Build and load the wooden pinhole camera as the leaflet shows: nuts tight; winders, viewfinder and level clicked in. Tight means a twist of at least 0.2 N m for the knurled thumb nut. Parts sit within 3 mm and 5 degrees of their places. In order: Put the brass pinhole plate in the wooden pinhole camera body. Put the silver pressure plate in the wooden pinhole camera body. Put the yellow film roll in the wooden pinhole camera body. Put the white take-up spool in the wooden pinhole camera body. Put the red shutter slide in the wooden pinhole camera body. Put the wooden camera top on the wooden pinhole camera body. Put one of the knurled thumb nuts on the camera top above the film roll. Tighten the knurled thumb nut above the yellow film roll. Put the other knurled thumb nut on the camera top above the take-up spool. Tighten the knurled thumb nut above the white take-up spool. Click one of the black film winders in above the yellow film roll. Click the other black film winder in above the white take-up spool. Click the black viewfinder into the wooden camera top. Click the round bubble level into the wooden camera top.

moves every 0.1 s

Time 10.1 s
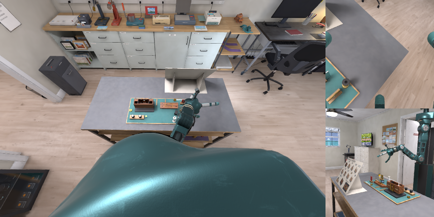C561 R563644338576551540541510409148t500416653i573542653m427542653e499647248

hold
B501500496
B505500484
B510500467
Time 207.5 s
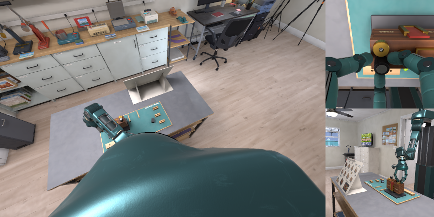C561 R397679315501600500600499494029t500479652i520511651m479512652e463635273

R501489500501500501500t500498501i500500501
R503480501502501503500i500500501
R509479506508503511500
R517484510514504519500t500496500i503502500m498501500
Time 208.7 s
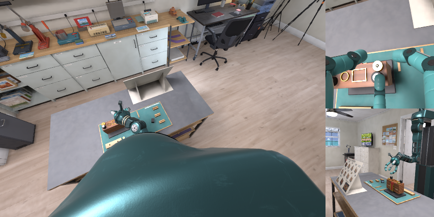C561 R432666335456566561582558496044t500470652i526515652m474515653e499647241

R555502516505510497500
R555504513499510493500
R553509510492509489500
R553514508484509487500
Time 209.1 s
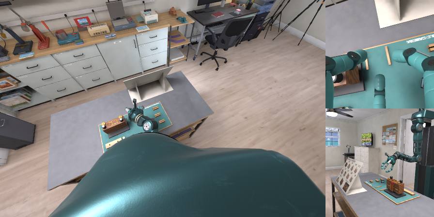C561 R455669340471573562586548483044t500470652i526515652m474515653e499647237

R549519506478509486500
R545523504473508487500
R538528502470507488500
R532531501470506490500
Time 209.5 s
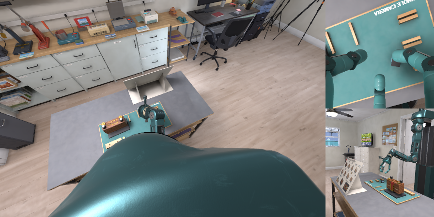C561 R472679340491594533589522461044t500470652i526515652m474515653e497647249

R525536500471506492500
R518539500474505494500
R510534500482503496500
R504525500490502498500
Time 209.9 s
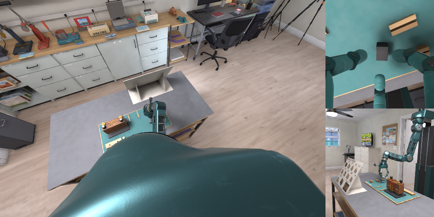C561 R479694339499600502588502452044t500470652i526515652m474515653e497645263

R501513500496501499500
R500505499
hold
hold
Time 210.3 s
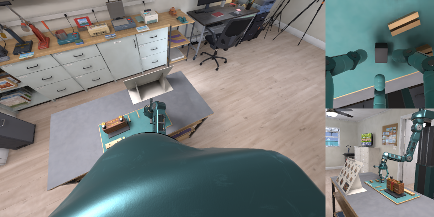C561 R479696340500600500588500452044t500470652i526515652m474515653e497644265

R501509500500501500500
R502518500500502500500
R502521499
R501517500t500502500i498499500m503499500
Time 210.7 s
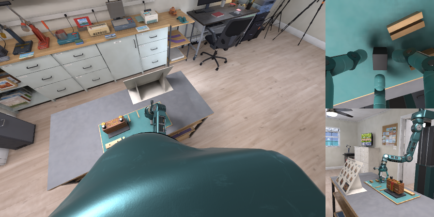C561 R480703339500600500587500450044t500470652i526515652m474515653e497645265

R500511500t500505500i496498500m504497500
R500505500
Rt500505500i496498500m504497500
Rt500505500i496498500m504497500
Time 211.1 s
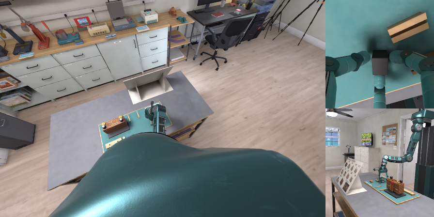C561 R480705339500600500587500450033t500475652i522513652m479512653e497645265

Rt500505500i496498500m504497500
Rt500505500i496498500m505497500
Rt500505500i496498500m502499500
Rt500504498i495497498m506497497
R500496500t500511494i486492492m515491491
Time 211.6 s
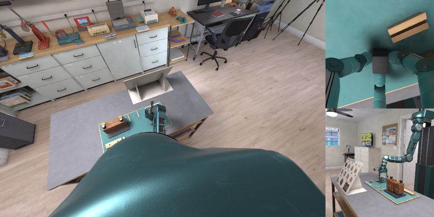C561 R480705339500600500587500450027t500479653i520511653m481511653e497645265

R500492500t500517490i478487486m523487485
R500490500t500518491i477487486m523487486
R500492500
R500495500
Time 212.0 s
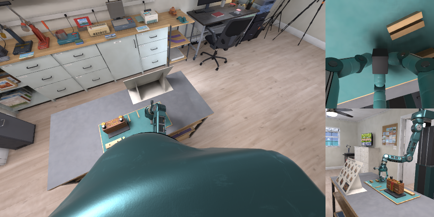C561 R480702339500600500587500450023t500481651i518510651m484509651e497645264

hold
hold
hold
R500494500505497500500
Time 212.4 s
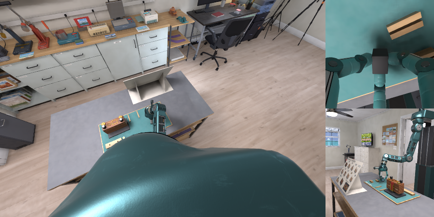C561 R480701339500600500587501451023t500481651i518510651m484509651e497645264

R499489500511492501500
R498483500517486501500
R497479502520482501500
R494477505521479499500
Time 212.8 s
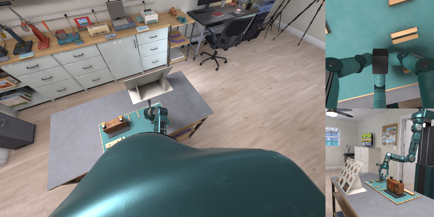C561 R479693341496597525595512471023t500481651i518510651m484509651e497646257

R492478508519477497500
R490480511517475495500
R488481512517475493500
R486483513516475492500
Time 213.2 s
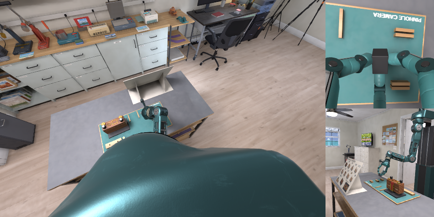C561 R474685345491588546599506508023t500481651i518510651m484509651e497646255

R485485513515474491500m521488488
R484486513514474489500
R483487513513475488500
R481488513513475487500
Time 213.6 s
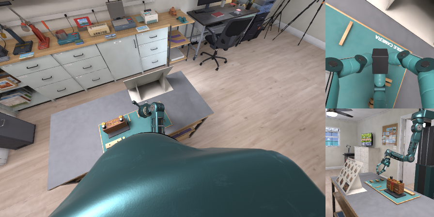C561 R467679351484580559589486543023t500481651i518510651m484509651e496646260

R481489513512475487500
R480491511512476486500
R480491510512476485500
R479492508512476484500
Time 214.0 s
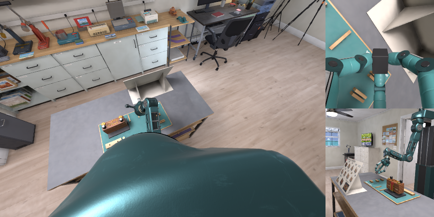C561 R459675356478572566564460565023t500481651i518510651m484509651e494644266

R478493508511476484500
R478494507511477483500
R478494506511477483500i478486486
R478495504511477483500
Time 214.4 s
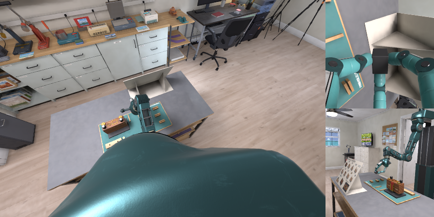C561 R449672359472567569528437573023t500481651i518510651m484509651e489642271

R477497503510477482500
R477497501510478482500i478486486
R477497500511478481500i478486486
R478498498510477481500i478486486
